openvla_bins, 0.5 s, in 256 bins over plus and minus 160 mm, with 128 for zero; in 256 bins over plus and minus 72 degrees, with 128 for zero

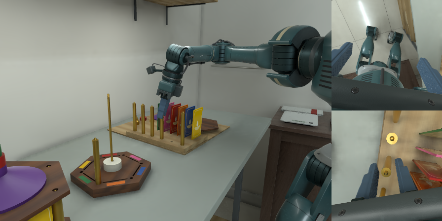R -13 10 854, -25 91 32, 27 -25 93, 29. L 238 -202 353, -1 97 26, -49 -23 84, 110. Base. Camera 345, 1 -97 -26

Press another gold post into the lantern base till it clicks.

128 128 128 128 128 128 0 128 128 128 128 128 128 255 128 128 128
